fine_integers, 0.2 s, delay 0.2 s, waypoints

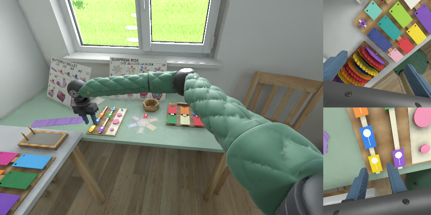R 849 62 65, 0 -1 -100, -52 -85 1, 36. L 434 613 377, 0 0 -100, 0 -100 0, 110. Head -25 37. Camera 139 -30 624, 72 -34 -60, -43 -90 1
84853,6185,6523,30151,-8522,-21,3615,43428,61315,37748,31403,12,-41,11000,-4408,6417

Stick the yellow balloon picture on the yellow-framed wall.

84830,6714,6469,30188,-8509,-5,3615,43386,61259,37806,31407,16,-34,11000,-4278,6414
